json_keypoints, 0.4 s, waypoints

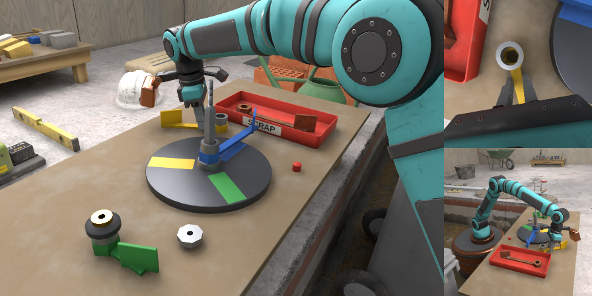R 907 -298 217, -17 -13 -98, -59 81 0, 20. Base. Camera 346 300 618, 55 -67 -50, -76 -65 3
{"arm": {"points": [927.6, -283.0, 333.8, 918.7, -314.0, 216.5, 895.2, -282.1, 216.5]}, "base": [0.0, 0.0, 0.000]}

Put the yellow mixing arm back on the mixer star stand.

{"arm": {"points": [908.5, -260.0, 423.7, 893.5, -283.3, 306.5, 881.6, -267.1, 306.5]}, "base": [0.0, -0.1, 0.000]}
